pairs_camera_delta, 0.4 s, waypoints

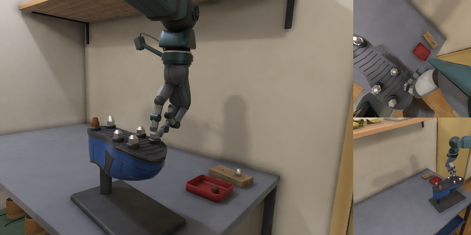R -38 24 523, -44 85 -30, 52 51 69, 0, tips 16 35 124, 16 57 125, 6 44 68. Base. Camera 328, 4 -98 -17

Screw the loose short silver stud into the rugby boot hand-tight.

position x=+2 y=+3 z=-8 rotation rx=-1.9 ry=+51.6 rz=+9.1 grip=-1 thumb thumb_x=+0 thumb_y=+6 thumb_z=-2 index index_x=+2 index_y=-6 index_z=-2 middle middle_x=+0 middle_y=+1 middle_z=-2 | base forward=+0 left=+0 turn_left=+0.0
